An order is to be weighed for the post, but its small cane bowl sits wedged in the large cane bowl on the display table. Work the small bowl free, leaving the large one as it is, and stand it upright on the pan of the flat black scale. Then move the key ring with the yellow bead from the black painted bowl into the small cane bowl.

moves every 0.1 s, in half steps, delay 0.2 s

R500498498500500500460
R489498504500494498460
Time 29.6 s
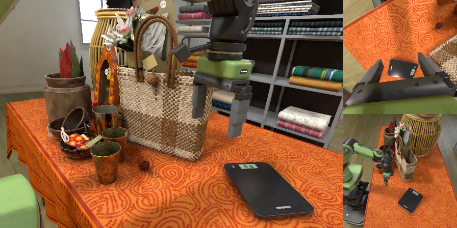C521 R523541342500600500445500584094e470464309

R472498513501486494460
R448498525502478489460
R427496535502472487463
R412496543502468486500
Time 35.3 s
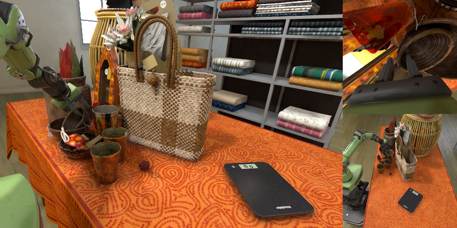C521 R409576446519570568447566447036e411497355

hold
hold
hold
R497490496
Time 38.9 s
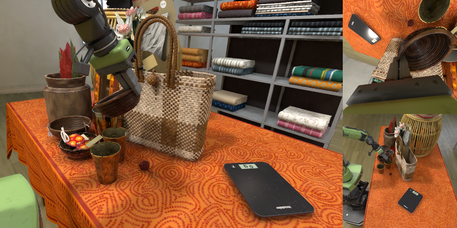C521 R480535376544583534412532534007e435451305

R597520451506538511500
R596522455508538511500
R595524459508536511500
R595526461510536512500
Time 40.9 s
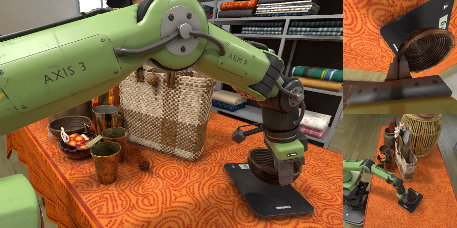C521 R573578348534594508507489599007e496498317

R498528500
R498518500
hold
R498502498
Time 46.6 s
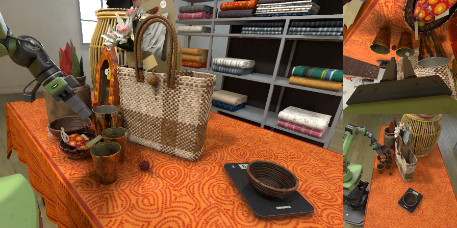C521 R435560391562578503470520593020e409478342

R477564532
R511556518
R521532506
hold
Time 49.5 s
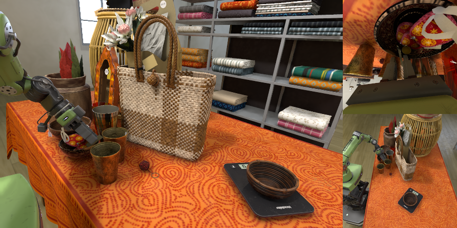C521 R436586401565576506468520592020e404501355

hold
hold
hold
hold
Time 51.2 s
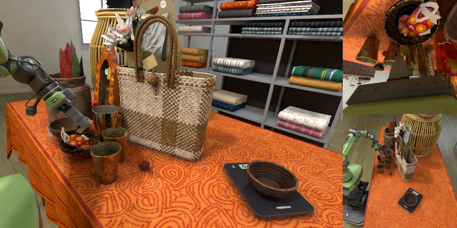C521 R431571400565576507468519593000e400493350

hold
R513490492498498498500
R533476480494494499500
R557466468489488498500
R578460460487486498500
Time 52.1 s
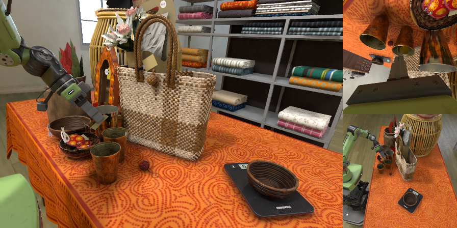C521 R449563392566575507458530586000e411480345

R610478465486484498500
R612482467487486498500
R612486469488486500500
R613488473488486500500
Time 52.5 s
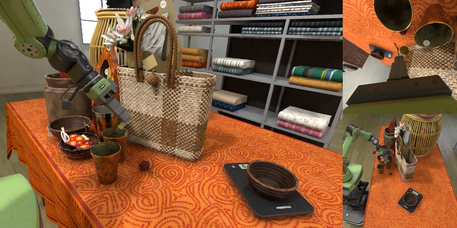C521 R472558385566575506449539577000e424471340

R613490475488486500500
R613492475489488498500
R613496475489488498500
R614500476490488500500
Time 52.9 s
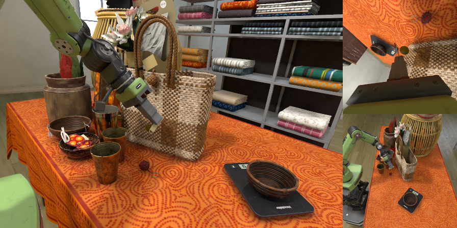C521 R495556380565576506442545567000e436468336

R614500476490488500500
R614502476490488500500
R614506476490488500500
R614508478490488500500
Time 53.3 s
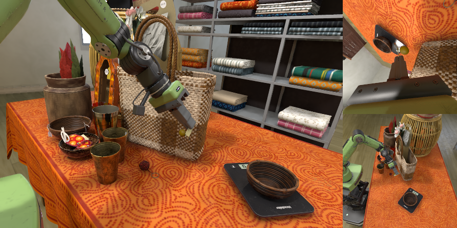C521 R519557375565576505437551558000e448470336

R612512479492488499500
R612518479492490499500
R610522479494490499500
R608528481494492499500
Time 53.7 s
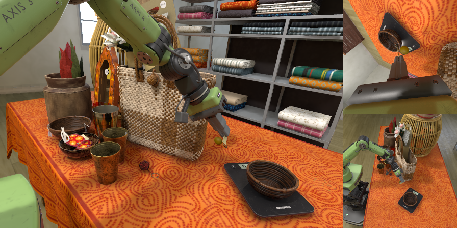C521 R543560371565576505432555549000e462476336

R606536482496492501500
R603548484496494501500
R585562487
R552582495
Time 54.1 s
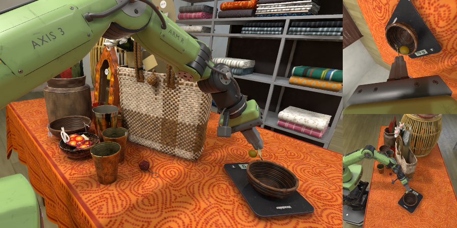C521 R566566367564576505429557542000e477489335

R526586500
R513574502
R509556503
R504536501
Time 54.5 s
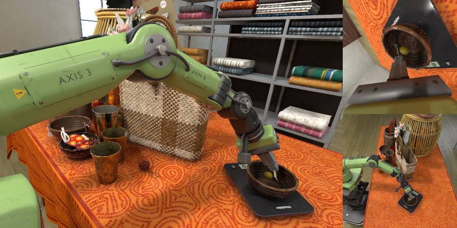C521 R577583366564577505429557541000e488507335

R502520500
R500506498
hold
hold
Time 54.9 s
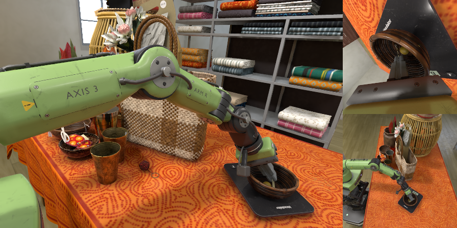C521 R578590367564576505429557542000e490515336

hold
R500498498500500500516
hold
hold
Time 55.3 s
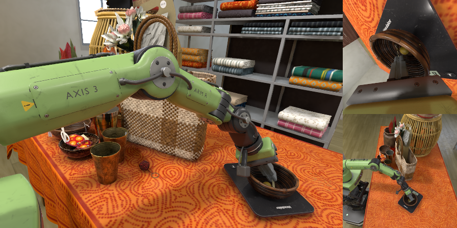C521 R578590367564576505429557542000e490515336

R500498498
hold
hold
R489472496500500500540
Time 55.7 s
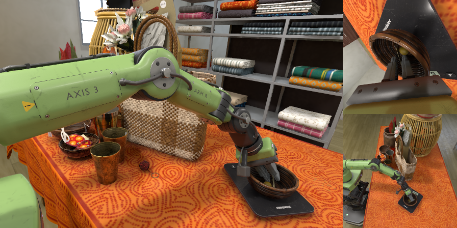C521 R578590367564576505429557542016e490515336

R479446495500500500540
R469424495502498500540
R462422490
R452426482500500500500
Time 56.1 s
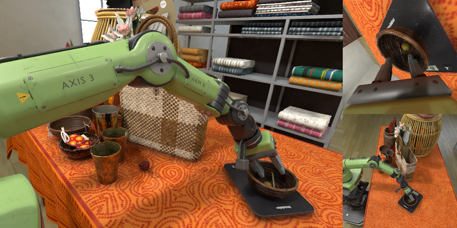C521 R576583366564576505429557542052e488509336

R445438475
R445454475
R456466477
R473482484
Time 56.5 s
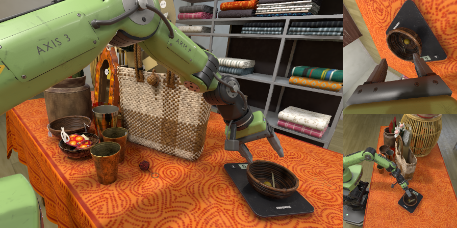C521 R566570363565576506429557541070e480492334

hold
hold
R500498498
hold
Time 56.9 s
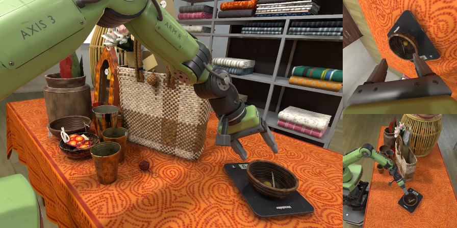C521 R561567361565576506429557541070e476484333

hold
hold
hold
hold
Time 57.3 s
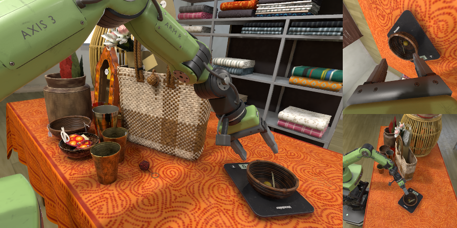C521 R561567361564576506429557541070e476484333

hold
hold
hold
hold
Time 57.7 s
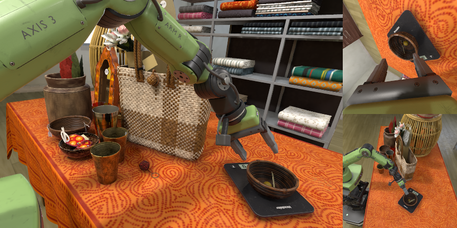C521 R561567361564576506429557541070e476484333

done
